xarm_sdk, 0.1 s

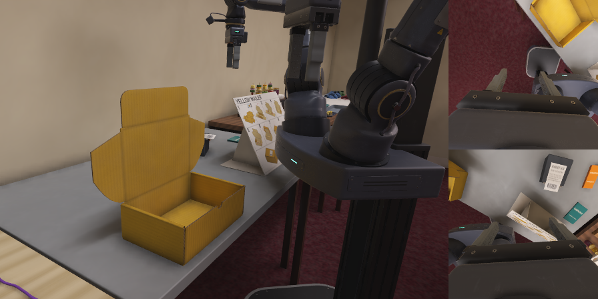R 293 -311 380, 0 0 -100, 0 -100 0, 110. L 292 314 382, 0 0 -100, -1 -100 0, 70. Base. Camera 511 822 396, -17 -95 -28, -99 16 5
right.set_servo_cartesian([292.7, -310.6, 380.1, -179.9, -0.2, -0.1])
right.set_gripper_position(848)
left.set_servo_cartesian([292.3, 313.7, 381.9, 180.0, -0.2, -0.3])
left.set_gripper_position(538)
base.move(0.0, 0.0, 0.0)

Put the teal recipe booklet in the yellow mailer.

right.set_servo_cartesian([280.7, -351.8, 352.7, -179.8, -0.1, -2.7])
left.set_servo_cartesian([292.2, 313.6, 382.0, 180.0, -0.2, -0.3])
base.move(0.1, -0.2, 0.0)
